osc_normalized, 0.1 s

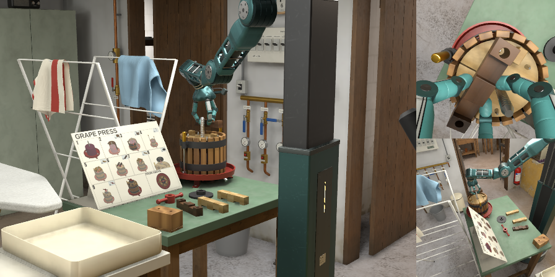R 508 -324 251, -13 -2 -99, 14 99 -4, 32, tips 0 -29 153, 20 11 151, -19 11 151. Base. Camera -900 1703 621, 56 -81 -18, -82 -57 0

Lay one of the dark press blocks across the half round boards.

[0.001, 0.008, -0.024, 0.000, 0.000, 0.000, 0.76, 0.000, 0.000, 0.000, 0.000, 0.000, 0.000, 0.000, 0.000, 0.000, 0.000, 0.000, 0.000]
